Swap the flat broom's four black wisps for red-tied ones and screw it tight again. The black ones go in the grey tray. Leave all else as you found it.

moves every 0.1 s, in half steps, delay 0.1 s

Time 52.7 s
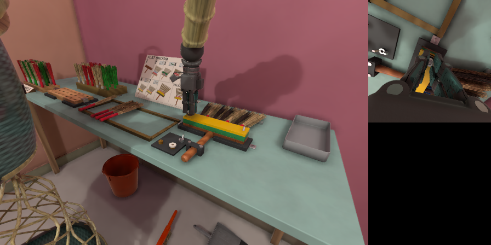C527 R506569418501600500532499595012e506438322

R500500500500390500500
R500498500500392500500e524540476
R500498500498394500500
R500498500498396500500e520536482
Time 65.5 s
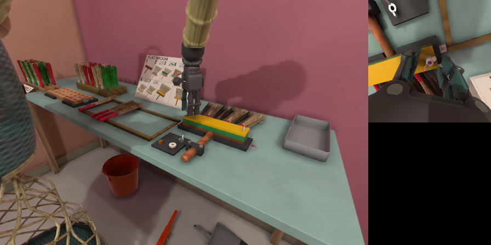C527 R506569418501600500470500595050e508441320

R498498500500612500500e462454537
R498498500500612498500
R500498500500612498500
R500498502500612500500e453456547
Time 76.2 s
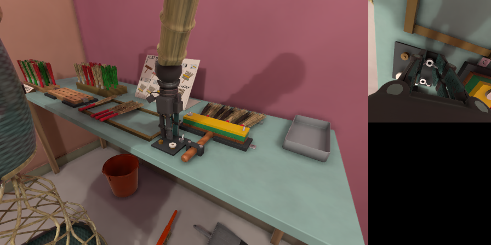C527 R487583392500600500553500585034e503433317

R500498502
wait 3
R500494500
R500486500
R500472500
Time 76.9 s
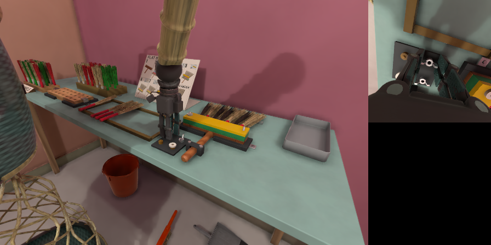C527 R487583392500600500553500585034e503433316

R502460504
R512452520
R523448538e496494484
R539452557500502500500e502502500
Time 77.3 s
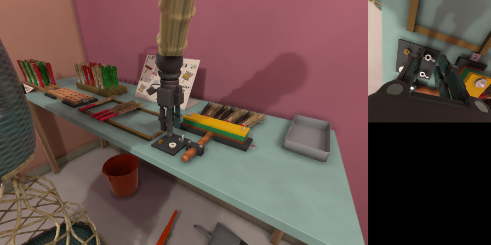C527 R488575393500600500553500585034e501430312

R551462571e506510520
R557478579e513518540
R555494579e515524550
R545510565e513524550
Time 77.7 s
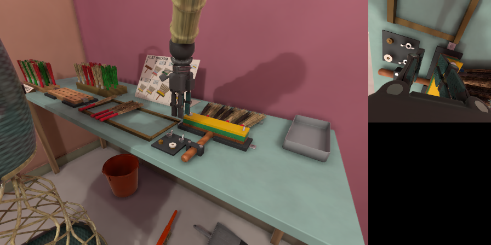C527 R498567407500600500554500584034e502432315

R531520544e511522540
R516520522e508516524
R504516508
R500510502
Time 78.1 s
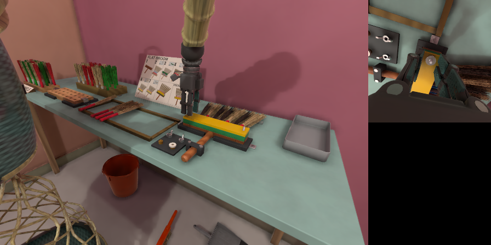C527 R506570417500600500554500584034e505437324

hold
hold
hold
hold
R500504500
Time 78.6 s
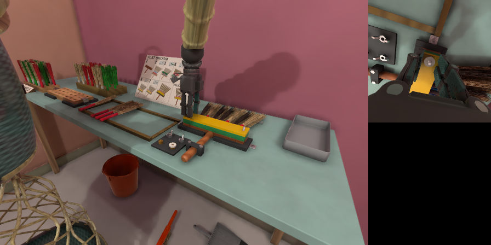C527 R506571418500600500554500584034e505437325

R500506500
R500508500
R498506500
R498500500
hold
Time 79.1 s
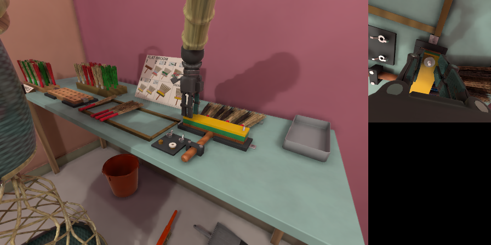C527 R506572418500600501554499584034e505437325

R500500500
hold
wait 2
R500500500500500500483
hold
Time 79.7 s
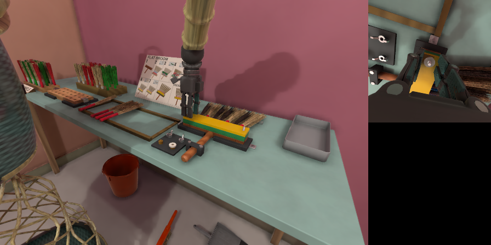C527 R506572418500600500554499584034e505437325

hold
R498500500
hold
R498500500500500500495
hold
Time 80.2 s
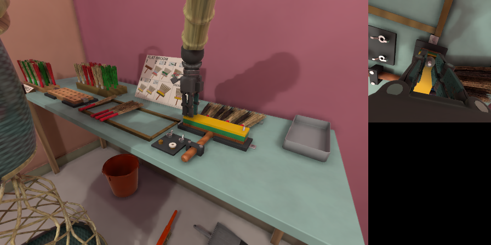C527 R506572418500600500554499584021e505437325

hold
R500496500
R500490500
R500478500
R498468498
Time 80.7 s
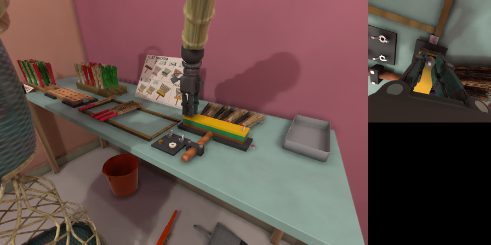C527 R506571418500600501554499584020e505437324

R490466488
R480468472
R465480450e487478454
R453492433e487478446
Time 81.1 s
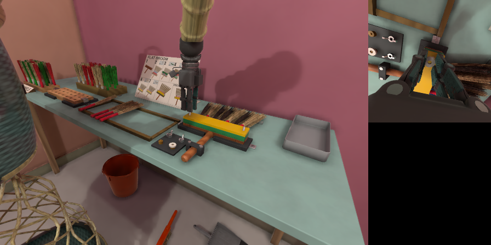C527 R504564415500600501554499584020e503433319

R445502423e487480444
R443508419e485482448
R443518419e487486454
R445526421e490488464
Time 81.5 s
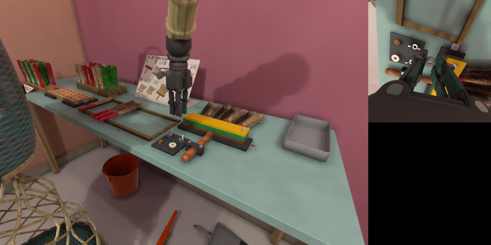C527 R493564399501600501554499584020e499428308

R449534427e494492476
R455542437e498498490
R469548454e504506510
R482546474e508510526
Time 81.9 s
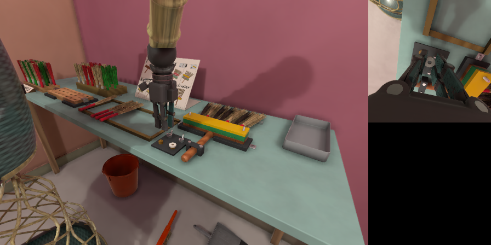C527 R482572383500600501554499584020e498427302

R492536490e510510526
R498522498e508508518
Re504504508
R500502500
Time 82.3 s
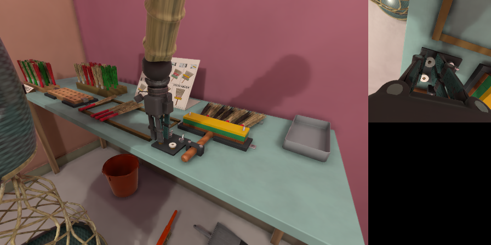C527 R479579380500600500554500584020e500429307

hold
hold
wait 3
R500504502
R500506502
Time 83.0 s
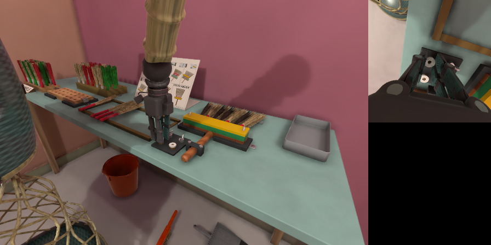C527 R479580380500600500554500584020e500429307

R500508500
R498508500
R498506500
R500504500
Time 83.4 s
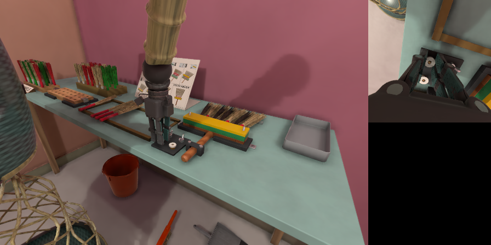C527 R479581380500600500554500584020e500429309

R500500500
hold
hold
hold
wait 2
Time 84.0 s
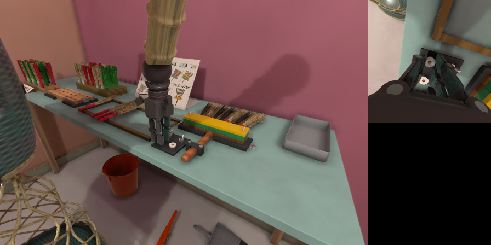C527 R479581380500600500554500584020e500429309

R500500500500500500512
hold
hold
hold
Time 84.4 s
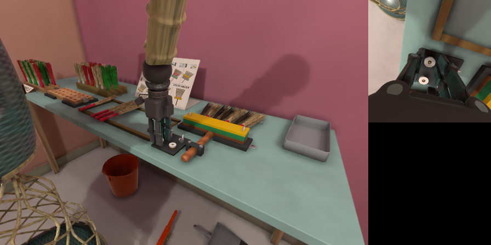C527 R479582380500600500554500584033e500429309

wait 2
R498488500
R502476502
R512464512
R528456524500500498540
